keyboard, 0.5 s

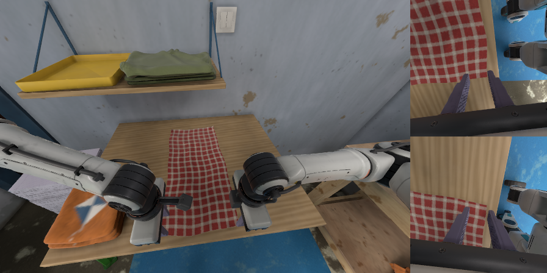R 106 477 150, -1 100 5, 11 5 -99, 41. L -124 476 124, 0 100 5, 10 5 -99, 40. Base. Head -6 43. Camera 1379, 0 68 73, 100 0 0

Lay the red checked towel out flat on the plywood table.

R> a2 f14 s5 L> a2 f15 s3 k1
